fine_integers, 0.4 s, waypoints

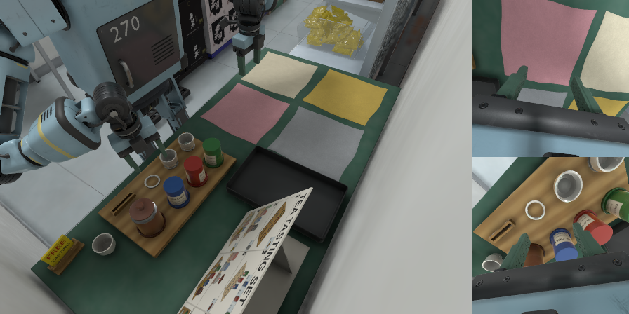R 283 -234 130, 11 7 -99, 36 93 11, 73. L 304 218 185, 1 1 -100, 1 100 1, 74. Base. Camera 777 -453 729, -40 48 -78, 80 60 -4
28272,-23367,12954,5723,29914,1419,7299,30402,21781,18550,101,31357,81,7413,0,0,0

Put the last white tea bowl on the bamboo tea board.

28555,-39004,14103,9439,28250,-9,7299,30407,21783,18575,101,31352,87,7413,5,6,0
